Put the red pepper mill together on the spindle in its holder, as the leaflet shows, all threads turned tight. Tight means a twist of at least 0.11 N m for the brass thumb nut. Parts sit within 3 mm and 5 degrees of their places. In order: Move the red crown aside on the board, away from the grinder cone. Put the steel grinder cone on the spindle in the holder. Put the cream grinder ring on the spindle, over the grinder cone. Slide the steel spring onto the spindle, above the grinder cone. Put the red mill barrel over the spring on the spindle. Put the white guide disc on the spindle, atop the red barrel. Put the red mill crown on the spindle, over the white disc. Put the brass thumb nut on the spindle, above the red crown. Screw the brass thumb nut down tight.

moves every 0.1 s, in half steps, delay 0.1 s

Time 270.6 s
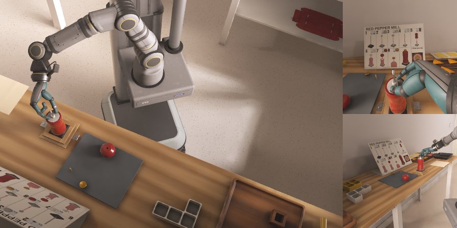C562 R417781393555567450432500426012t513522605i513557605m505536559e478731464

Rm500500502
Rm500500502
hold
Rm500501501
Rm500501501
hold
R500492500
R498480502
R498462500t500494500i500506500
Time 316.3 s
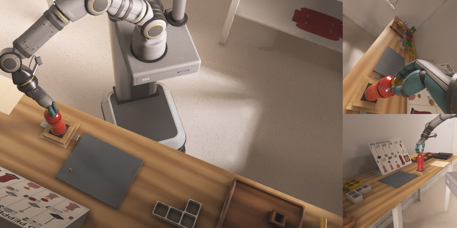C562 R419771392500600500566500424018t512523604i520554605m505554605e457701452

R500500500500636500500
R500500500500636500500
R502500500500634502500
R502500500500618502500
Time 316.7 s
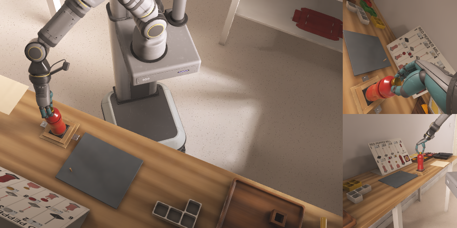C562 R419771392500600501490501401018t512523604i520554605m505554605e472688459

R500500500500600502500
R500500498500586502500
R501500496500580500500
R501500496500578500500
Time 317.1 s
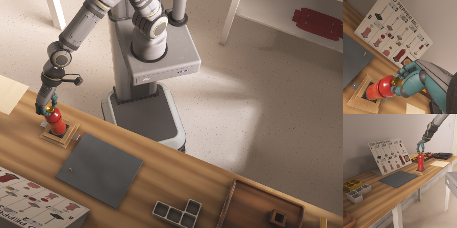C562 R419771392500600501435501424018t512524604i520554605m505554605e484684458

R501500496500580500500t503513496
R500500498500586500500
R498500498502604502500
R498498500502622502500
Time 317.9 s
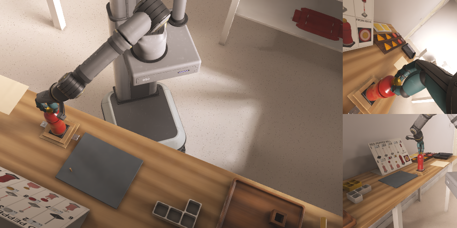C562 R418771392500600500408500539018t513524604i520554605m505554606e501694433

R502500498500636500500
R502500498500628498500
R502502498500604498500
R502500500500576498500t501508498i500496499m500496498
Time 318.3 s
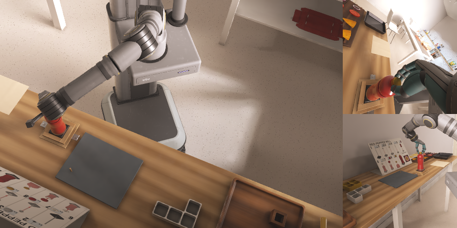C562 R419771392499600500463500593018t513524604i520554605m505554606e493710419

R502500500500546498500t500502500i500499500m500499500
R502498500500526500500t500499500i500501500m500501500
Rt500499500i499502500m500501500
R500500500500504500500t500498500i499502500m500502500
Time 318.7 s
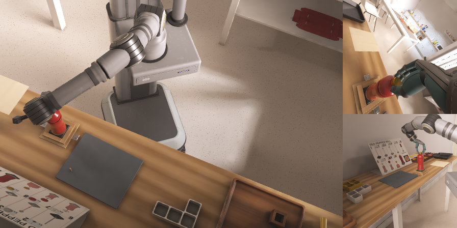C562 R419771392499600500491500600021t512522604i520555606m505556606e484717416

Rt500498500i500502500m500502500
Rt500497500i500503500m500503500
Rt500498500
Ri500502500m500503500
Rm500501500
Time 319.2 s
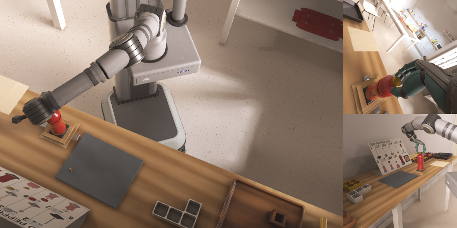C562 R419771392500600500491500600027t512520604i520559606m505559606e483717416

hold
Rt501499500
Rm500500499
Rt500499500
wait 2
R500500500500476500500
R498500500500450500500
R500498500500414500500
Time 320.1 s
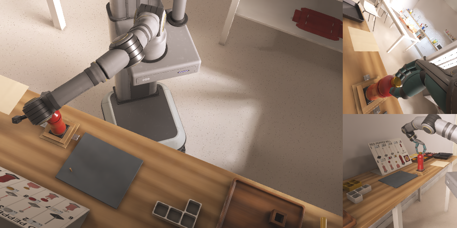C562 R419771392500600500489500599029t513519604i520560606m505560605e484717416

R500498500500388500500
R502498500500370500500
R502498500502362500500
R502500500502360502500
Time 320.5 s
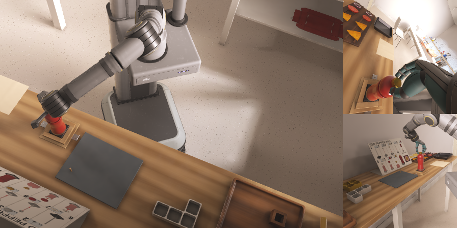C562 R418771392500600500435500576029t513519604i520560606m505560605e497705421

R502500500500360500500
R502502498500360500500
R502502498498364500500
R500500498498382500500
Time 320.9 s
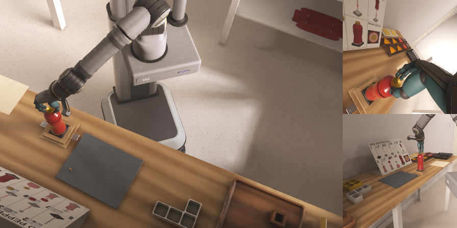C562 R419772392501600501400501492029t513519604i520560606m505560605e497687443

R498496498498402502500
R498494498500416502500
R498494500500420502500
R498496500500418500500
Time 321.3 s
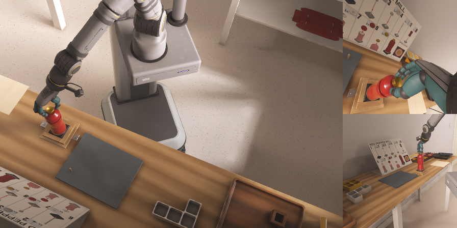C562 R419772392500600501418501442029t513519604i520560606m505560605e489684453

R498496500498416500500
R497496495496410499500
R497496495497394497500
R499498494497376497500
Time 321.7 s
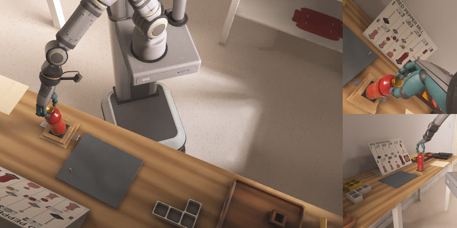C562 R419771393499600502456501410029t513519604i520560606m505560605e480684459

R499498496498366498500
R500500498498362500500
R500500500500362500500
R500502502500362498500
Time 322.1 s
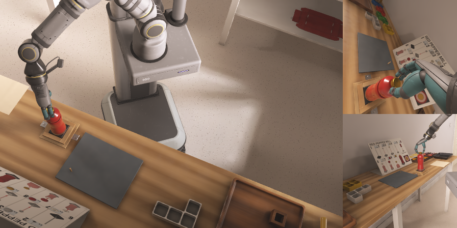C562 R419771392499600500530501405029t513519604i520560606m505560605e466692458

R500502500500362498500
R500502502500372498500
R500500500500404500500
R502498500502438500500t500504500i500495499m500497500
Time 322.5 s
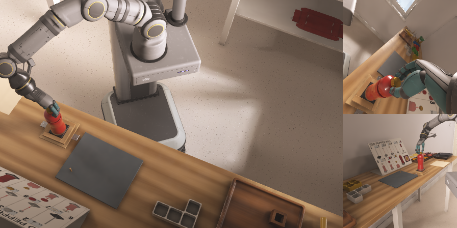C562 R418771392500600499590500457029t513519604i520560606m505560605e453707449

R502498500502470500500t500505500i500494499m500496500
R502498500502486500500i500495500m500496500
Rt500504500i500497500m500496500
R500500498500498500500t500501500i500501500m501500500
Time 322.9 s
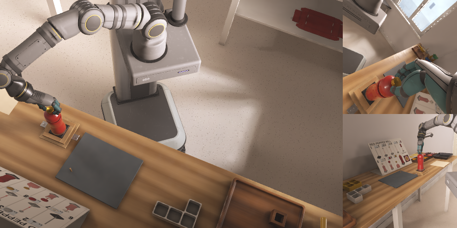C562 R418771392500600500599500483022t513522604i520556605m505557605e451714444

Rt501506498i500498499m500498499
Rt501511496i499495498m500496498
Rt501510498
Rt500508498
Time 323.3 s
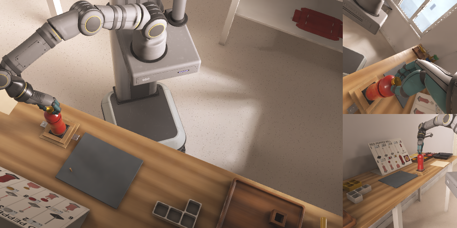C562 R418771392500600500599500484019t513524604i520555605m506555604e450715444

hold
R502498498500506500500t501508498i500496499
R502498498500528500500m500497499
R502498500500556500500
R502498500500590500500
R500498500500614500500
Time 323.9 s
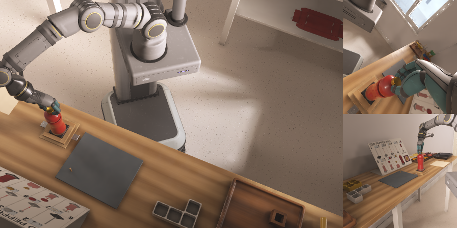C562 R418771392500600500596500471019t512524604i520555605m506555604e451711446

R500498500500630500500
R500498500500634500500
R502500500500636500500t502510498i499495499m499496499
R502500500500636502500t502511497i499494499m499495499
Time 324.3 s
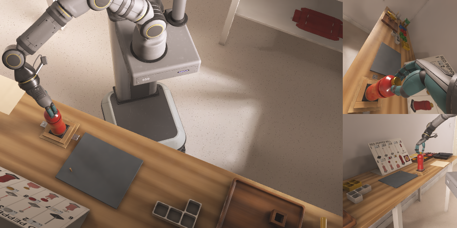C562 R418771392500600500553500415019t512524604i520555605m506556605e460696456

R502500500500636502500t502512497
R502500500500630502500m500495498
R500500500500612500500t502513497i499493499m500494498
R500500498500596502500i499493498
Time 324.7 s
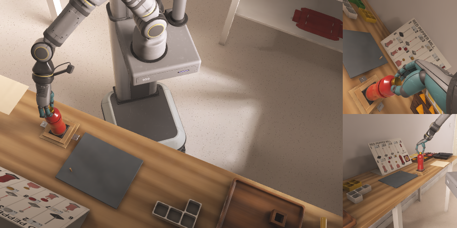C562 R419771392500600501475501403019t513524604i520555605m505555605e476686460

R498500498500584502500
R500500498500580502500
R501500496498580500500
R501500496498580500500
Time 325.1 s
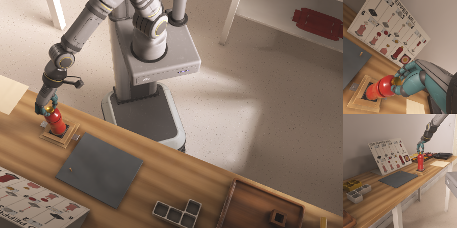C562 R419771392500600501429501430018t513524604i520555605m505555605e486684456

R498500498500590500500
R498500498502606502500
R498498498502624502500e552546403
R498498498501634504500
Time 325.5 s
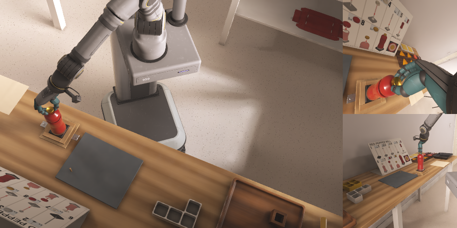C562 R419771392502600500403501475018t512524604i520555605m505555605e495686446

R498498500502638502500
R500500498500636502500
R502500498500636500500
R502500498500636500500
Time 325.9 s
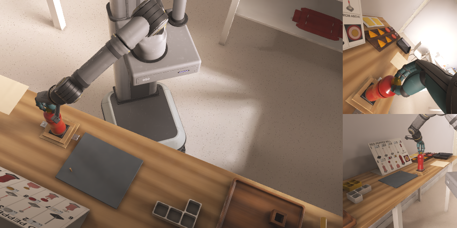C562 R418771392500600500415500552018t512524604i520554605m505555605e499698428

R502500498500624498500
R502500500500598498500
R502500500500568498500t502507498i499496499m500497499
R502500502500542498500t500501500i500499500m500499500
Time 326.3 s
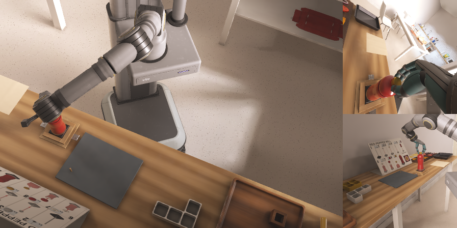C562 R418771392499600500472500596018t512524604i520554605m505555605e488713418

R500500500500522500500t500499500i500501500m500501500
R500500500t500499500i500502500m500502500
Rt500499500i500503500m500503500
Rt500498500i500503500m500503500
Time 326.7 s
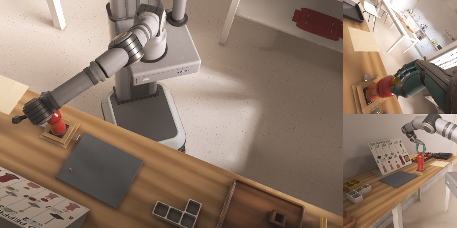C562 R418771392499600500491500600022t512522605i520556605m505557605e483717417

Rt500497500
hold
R500498500500490500500t501498500i500501500
R500498500500468500500
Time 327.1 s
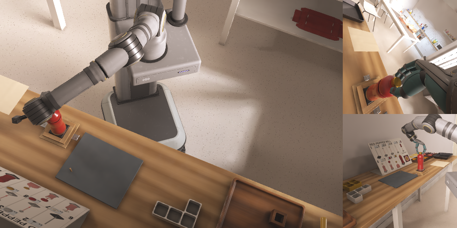C562 R418771392499600500491500600027t512519605i520559605m505560605e483717417

R500498500500438500500
R502500500500408500500
R502500500500388500500
R502498500500378500500
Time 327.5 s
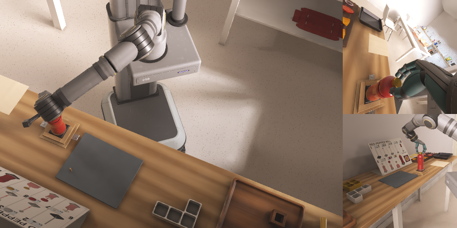C562 R418771392500600500454500589028t513519605i521559605m505560605e490711419

R502498500502374500500
R502500500502374500500
R502502498500374500500
R500502498500374500500
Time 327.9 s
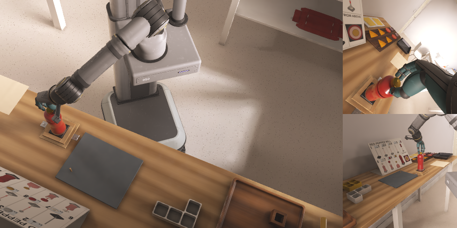C562 R418771392500600500406500534028t513519605i521559605m505560605e500696430

R500500498498378500500
R500500498500392500500
R500498498498404500500
R498498498500412502500
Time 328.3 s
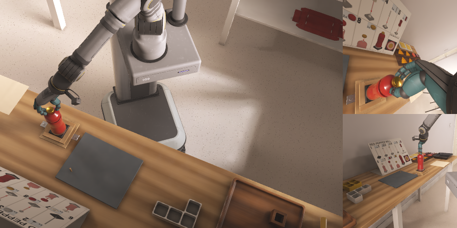C562 R419772392501600501406501465028t513519605i521559605m505560605e495686446

R498496500498416502500m500501500
R498496502500420502500
R498496500500416500500
R498496498498406498500
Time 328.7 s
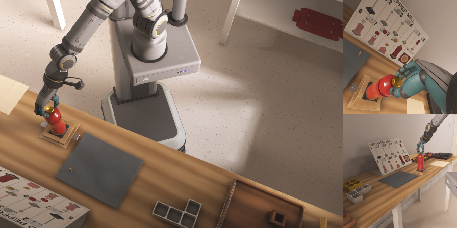C562 R419772393499600501434501425029t513519605i521559605m505560605e485684457

R499498496498392498500
R499498496497382497500
R499498496496376499500
R501498496497374497500
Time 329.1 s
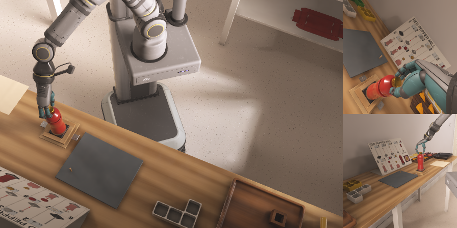C562 R419771392499600501501501400029t513519605i521559605m505560605e471688460

R500500498498372498500
R500500500500372498500
R500502500500374500500
R500502500500374500500
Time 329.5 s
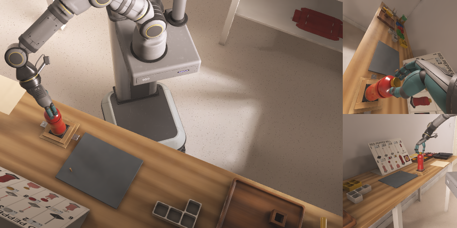C562 R418771392500600500563500422029t513519605i521559605m505560605e459697457

R502502500500382500500
R502500500502408500500
R502498500502440500500t500504500i499497500m500497500
R502498500502468500500t500506500i499495500m500495500
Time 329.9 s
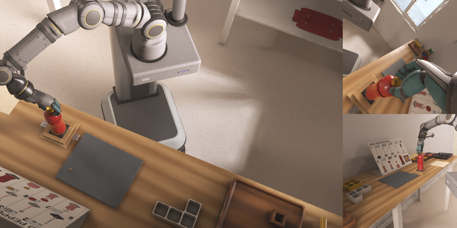C562 R418771392500600500598500480027t513519605i520559605m505560605e450713445

Ri500495500m500495500
R500500498500494500500t500502500i500496500m500495500
Rt500504499i500499500m500499500
Rt501509498i499497499m500498499
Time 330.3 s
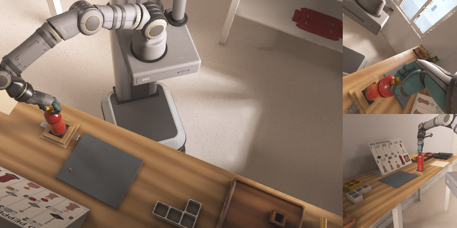C562 R418771392500600500599500487020t513522605i520555606m505555606e450715444

Rt501514496i499495498m500496498
Ri499494498
Rt501514496i499492498m500493498
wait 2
R502498500500504500500i499493498
R502498500500522500500
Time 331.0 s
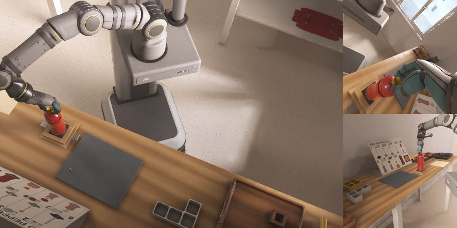C562 R418771392500600500599500486018t512524604i520554605m505555605e450715444

R500498500500548500500
R500498498500584500500
R502498498500612500500
R502498498500630500500
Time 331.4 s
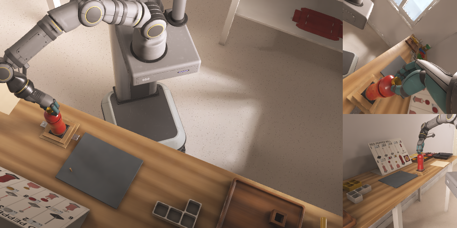C562 R418771392500600500590500456018t512524604i520554605m505555605e451709448

R502498500500634500500
R500500500500636500500
R500500500500636500500
R502500500500636500500
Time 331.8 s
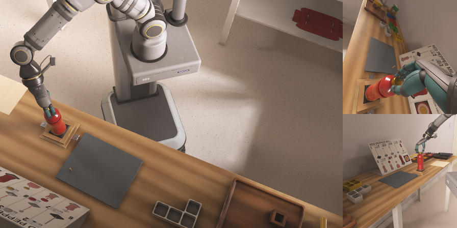C562 R418771392500600500531500405018t512524604i520554605m505555605e462694458

R502500500500634500500
R502500500500618502500
R500500500500600502500
R500500498500586502500t503514496
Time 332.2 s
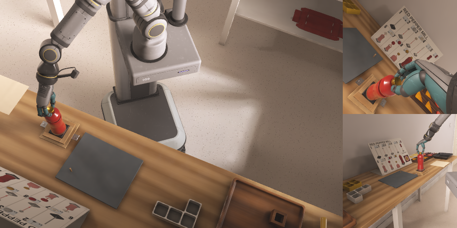C562 R419771392500600501456501410018t512524604i520554605m505555605e478685460

R500500498500580500500
R501500496500578500500
R501500496500578500500
R498500498500584502500
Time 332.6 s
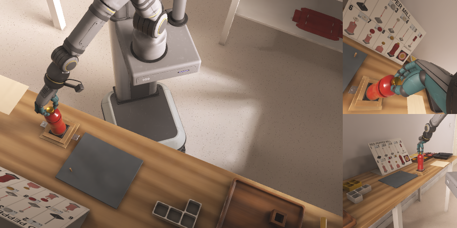C562 R419772392501600500420501440018t513524604i520555605m505555605e487684455

R498500498500600502500
R498498498502620502500e551538411
R498498498502632502500
R498498498502638502500
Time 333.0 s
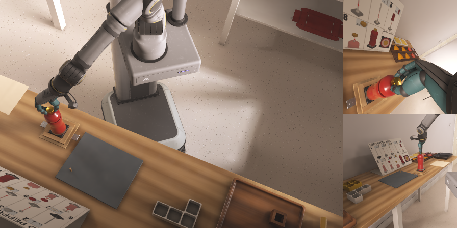C562 R419771392501600500400501497018t514524604i520555605m505555605e496687444

R500498498502638502500
R502500498500638502500
R502500498500636500500
R502500498500630500500
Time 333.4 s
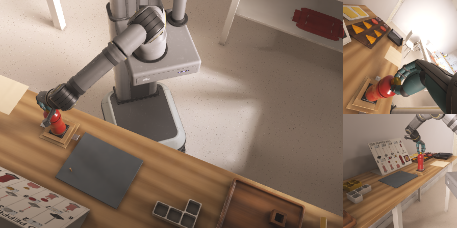C562 R418771392499600500430500571018t513524604i520555605m505555605e497700426

R502500498500608498500
R502502500500580498500t501509498i499495499m500496498
R502500500500550498500t500503500i500499500m500499500
R502500500500528498500t501500500i500501500m500501500
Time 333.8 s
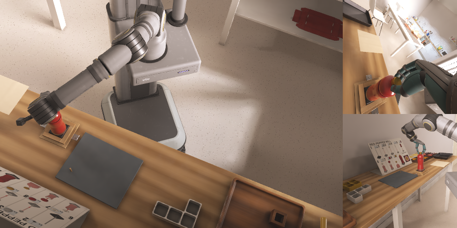C562 R418771392499600500486500599019t512523605i520555605m506555605e484715417

Rt501499500i500501500m500501500
R500500500t501499500i500502500m500502500
Rt501498500i500502500m500502500
Rt501496500i500504500m500504500
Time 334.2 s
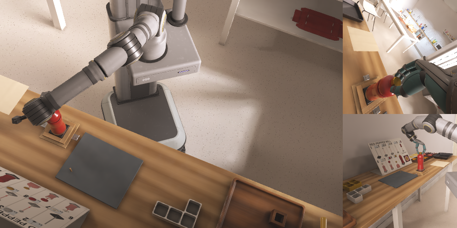C562 R419771392500600501491499600023t513522605i521557606m506557606e482716417

Ri500503500
R500498500498498500500
R502498500500480500500t500499500
R502498500500458500500i499500500
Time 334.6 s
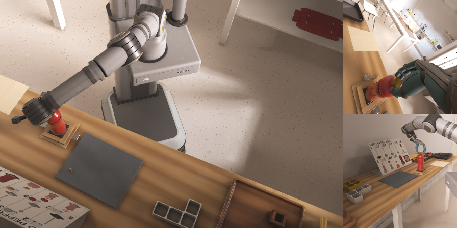C562 R418771392500600500491500600029t513518605i521560606m506561606e482716417

R502498500500428502500t499500500
R500498500500404502500
R500498500500388500500
R500498500502382500500
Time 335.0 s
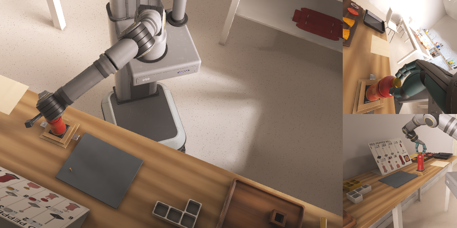C562 R418771392500600500449500586030t513518605i520560606m506561606e491709420

R502498500500382500500
R502498498500382500500
R502500498500382500500
R500500498500382500500
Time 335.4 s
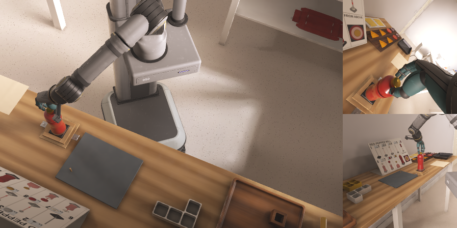C562 R419771392500600500403500524030t513518605i520560606m506561606e499692435

R500500498500384500500
R500500498498386500500
R500498498498394500500
R498496500498406502500
